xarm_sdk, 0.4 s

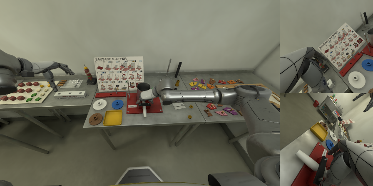R 565 -62 75, 24 2 -97, 6 100 3, 70, tips 9 -7 134, 16 110 135, 7 47 80, -11 43 71. L 555 380 314, 17 -5 -98, -95 25 -17, 104, tips 9 10 133, 25 -112 135, 6 -113 135, -11 -113 131. Base. Head -3 46. Camera 135 -3 636, 69 -4 -72, -5 -100 0
right.set_servo_cartesian([564.9, -62.0, 75.4, 177.9, 14.1, 176.1])
right.set_gripper_position(570)
right.move_thumb(9.1, -7.4, 133.8)
right.move_index(16.4, 110.0, 135.0)
right.move_middle(6.6, 46.7, 80.3)
right.move_ring(-11.2, 43.1, 70.8)
left.set_servo_cartesian([555.5, 379.9, 314.3, -170.0, -0.1, -105.0])
left.set_gripper_position(850)
left.move_thumb(8.8, 9.9, 133.1)
left.move_index(24.9, -112.4, 134.9)
left.move_middle(6.5, -112.6, 135.3)
left.move_ring(-11.3, -113.2, 131.3)
base.move(0.0, 0.0, 0.0)
head.move(-3.1, 46.0)

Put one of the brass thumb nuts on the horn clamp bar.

right.set_servo_cartesian([553.5, -99.6, 91.9, 178.0, 14.7, 178.0])
right.set_gripper_position(449)
right.move_thumb(11.5, 3.4, 134.1)
right.move_index(16.4, 98.2, 135.6)
right.move_middle(6.6, 46.7, 80.5)
left.set_servo_cartesian([555.5, 379.9, 314.3, -170.0, 0.0, -105.0])
base.move(0.1, 0.1, 0.0)
